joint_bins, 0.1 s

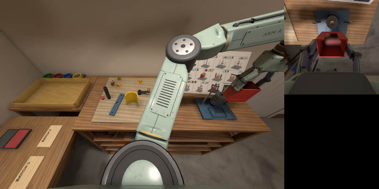R joints 16 116 83 72 -113 -104 -91, 546 -468 1045, 0 1 -100, -2 -100 -1, 79. Torso joints 611. Base. Head 0 49. Camera 234 0 1338, 66 0 -75, 0 -100 0

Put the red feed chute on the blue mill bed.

126 123 133 136 131 137 126 149 128 128 128 128 128 128
